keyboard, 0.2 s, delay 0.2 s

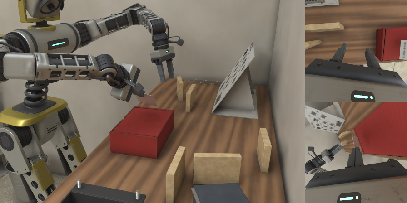R -41 334 1006, 46 58 67, -33 81 -49, 0. L 61 346 1247, 20 97 -11, -56 2 -83, 57. Base. Camera 515, 0 34 94, 100 0 0

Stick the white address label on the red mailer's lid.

R> a2 f21 s12 x1 L> a14 f4 s34 i2 e13 j1 x5
